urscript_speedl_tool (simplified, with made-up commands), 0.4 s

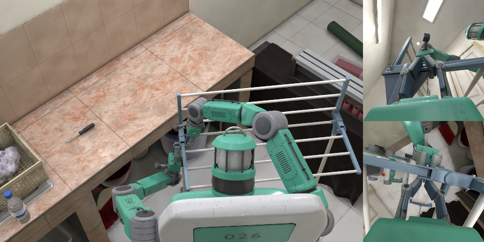R -31 1669 1181, -22 97 -13, -9 11 99, 7. L -80 1677 1175, 16 -98 11, 9 -10 -99, 8. Base. Camera 1821, -3 79 62, 100 4 0

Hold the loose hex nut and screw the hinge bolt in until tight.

right: speedl(in_tool([0.000, 0.000, 0.000, 0.00, 0.00, 0.00]), a=5)
right: rq_move(241)
left: speedl(in_tool([0.003, 0.000, 0.002, 0.01, 0.02, 0.00]), a=5)
left: rq_move(223)
set_base([0.000, 0.000, 0.000])
